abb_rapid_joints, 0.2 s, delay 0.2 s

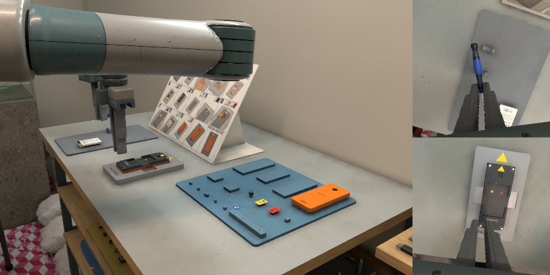R joints 84 44 -91 128 -96 89 -68, 469 -181 67, 0 0 -100, -45 -89 0, 13. L joints 94 20 -103 87 94 -78 -116, 657 71 70, 1 0 -100, -2 -100 0, 9. Torso joints 706. Base. Camera -183 -811 402, 82 47 -33, 50 -87 0
T_ROB_R: MoveAbsJ [84.5,43.8,-90.9,128.4,-96.4,88.8,-68.4], vmax, fine, tool0;
T_ROB_R: g_MoveTo 13.0;
T_ROB_L: MoveAbsJ [94.2,20.4,-103.1,86.6,94.3,-78.3,-115.8], vmax, fine, tool0;
T_ROB_L: g_MoveTo 9.0;
Set_torso [706.3];
Set_base [0.0,0.0,0.0];

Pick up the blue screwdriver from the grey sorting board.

T_ROB_R: MoveAbsJ [84.2,43.8,-91.1,128.3,-96.8,88.6,-68.4], vmax, fine, tool0;
T_ROB_L: MoveAbsJ [96.0,19.4,-103.8,87.1,96.1,-78.4,-71.4], vmax, fine, tool0;
T_ROB_L: g_MoveTo 0.0;
Set_torso [708.7];
